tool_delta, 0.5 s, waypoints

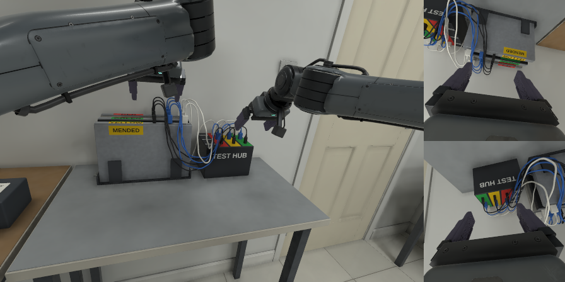R 146 164 620, -21 70 68, -96 0 -29, 94. L -135 83 531, -21 70 68, -96 0 -29, 94. Base. Camera 405, 3 35 94, 100 -10 0

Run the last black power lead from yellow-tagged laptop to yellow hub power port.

done
